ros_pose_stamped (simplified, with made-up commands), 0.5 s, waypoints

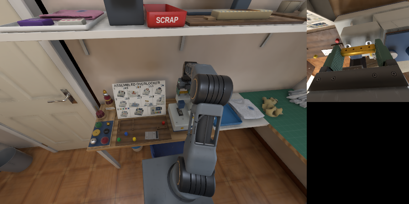R 550 -142 255, 0 -1 -100, -3 -100 1, 71. Base. Camera 19 155 749, 68 -10 -73, -14 -99 0
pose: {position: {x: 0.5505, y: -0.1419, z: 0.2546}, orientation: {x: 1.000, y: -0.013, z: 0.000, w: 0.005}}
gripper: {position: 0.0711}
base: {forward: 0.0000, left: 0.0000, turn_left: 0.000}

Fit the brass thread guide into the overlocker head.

pose: {position: {x: 0.5500, y: -0.1420, z: 0.2436}, orientation: {x: 1.000, y: -0.013, z: 0.000, w: 0.005}}
gripper: {position: 0.0611}
